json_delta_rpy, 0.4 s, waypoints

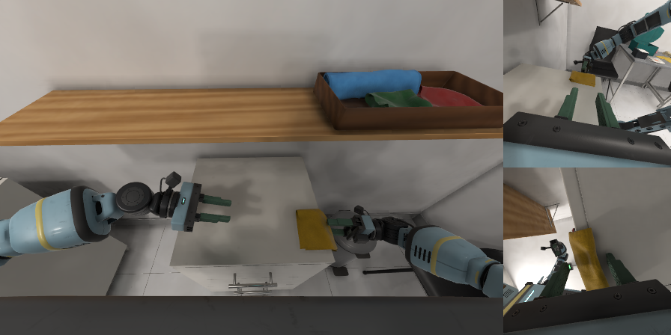R 418 -264 745, 8 99 -7, 0 -7 -100, 68. L 395 68 911, 2 -95 -31, -100 -1 -4, 34. Base. Head 0 49. Camera 186 0 1322, 66 0 -75, 0 -100 0

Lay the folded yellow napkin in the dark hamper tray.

{"right": {"position": {"x": -1.1, "y": -0.3, "z": 3.9}, "rotation": {"roll": 1.0, "pitch": 0.0, "yaw": 0.0}, "grip": 0.58}, "left": {"position": {"x": -0.1, "y": -0.1, "z": 0.0}}, "base": {"forward": -0.2, "left": 0.0, "turn_left": 0.0}, "head": {"pan": 0.0, "tilt": -0.1}}
